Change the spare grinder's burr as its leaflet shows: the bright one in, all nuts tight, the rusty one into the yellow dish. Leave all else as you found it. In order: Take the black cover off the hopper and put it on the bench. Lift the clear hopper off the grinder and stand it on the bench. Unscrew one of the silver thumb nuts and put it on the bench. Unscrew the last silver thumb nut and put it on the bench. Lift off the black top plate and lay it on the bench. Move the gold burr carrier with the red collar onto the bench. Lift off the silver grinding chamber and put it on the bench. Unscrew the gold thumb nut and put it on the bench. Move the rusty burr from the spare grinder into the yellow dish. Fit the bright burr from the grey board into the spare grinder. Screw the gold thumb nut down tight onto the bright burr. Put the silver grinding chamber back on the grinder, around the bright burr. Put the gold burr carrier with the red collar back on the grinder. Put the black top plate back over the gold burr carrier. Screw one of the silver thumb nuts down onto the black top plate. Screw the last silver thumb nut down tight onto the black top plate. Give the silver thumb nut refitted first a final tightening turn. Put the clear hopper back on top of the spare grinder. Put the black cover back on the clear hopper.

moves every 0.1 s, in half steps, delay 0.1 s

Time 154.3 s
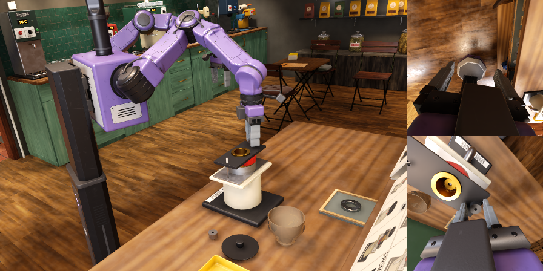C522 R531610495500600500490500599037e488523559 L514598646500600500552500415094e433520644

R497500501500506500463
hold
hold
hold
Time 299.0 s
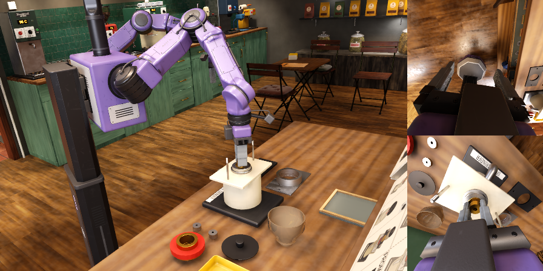C522 R520620482500600500492500600024e493522547 L512598646500600500552500415094e431520643

hold
hold
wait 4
R500500500500522500500e503506504
R500500500500540500500
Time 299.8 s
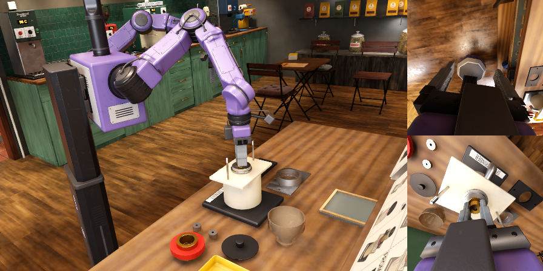C522 R520620482500600500494500600023e493522547 L512598646500600500552500415094e431520643

R500500500500540500500
hold
hold
hold
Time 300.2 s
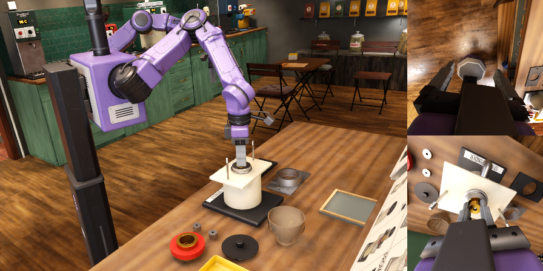C522 R520620481500600500511500599025e493522548 L512598646500600500552500415094e431520643

hold
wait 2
R500500500500504500512
hold
hold
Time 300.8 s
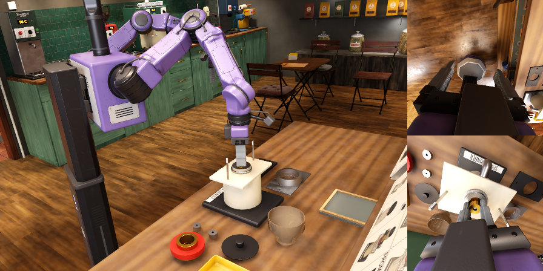C522 R520620481500600500512500599036e493522548 L512598646500600500552500415094e431520643

hold
hold
hold
R498478499
R500456500500498500504
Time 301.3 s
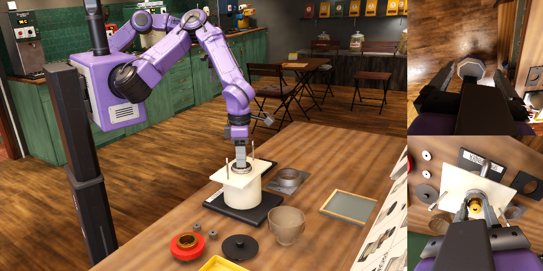C522 R521620481500600500514500599036e493522548 L512598646500600500552500415094e431520643

R506432505500488500500e472476515
R512422511500476500504e468474517
R521428516500464500500e471478516
R526440518500456500505e474480511
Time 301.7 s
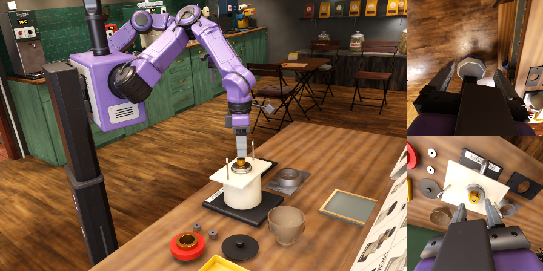C522 R522610482500600500506500600045e489519550 L512598646500600500552500415094e431520643

R530456520500450500500e480486508
R532468521500448500505e486490506
R531480523500448500500e492494503
R531490523500448500505e496496503
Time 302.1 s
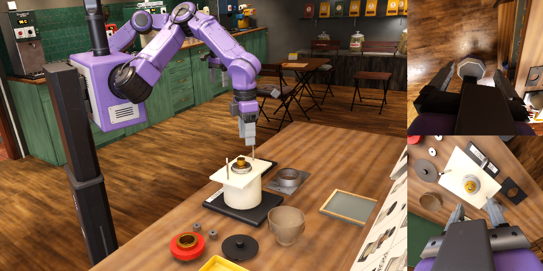C522 R526603486500600500479500598055e486516551 L512598646500600500552500415094e431520643

R531496523500448500500e498498499
R531498523500448500505
R532498521500448500500
R531498523500448500504
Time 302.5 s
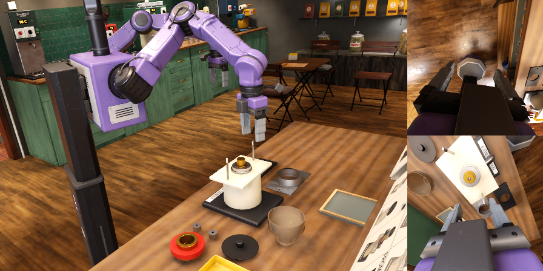C522 R531602489500600500452500588065e485516552 L512598646500600500552500415094e431520643

R530500520500448500500e504504500
R531500523500448500505e504504500
R529500522500448500500e504506500
R531500523500448500505e504502497
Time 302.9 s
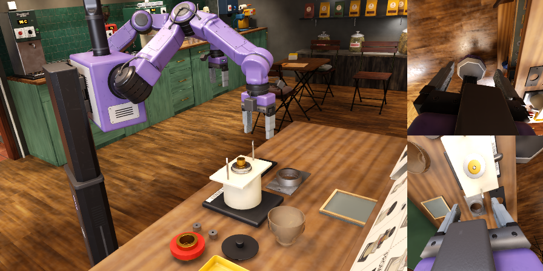C522 R536602493500600500428500570074e485516552 L512598646500600500552500415094e431520643

R529500522502448501500e505502496
R531500523502448501505e505502496
R530500520500448500500e505502496
R532500521501448498504e505502496
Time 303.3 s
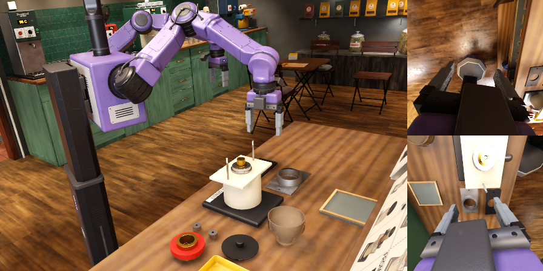C522 R541602496499600500411500546084e486516551 L512598646500600500552500415094e431520643

R532500521501448498500e506502497
R531504523501448498503
R531516523500448500500
R531532523500448500500
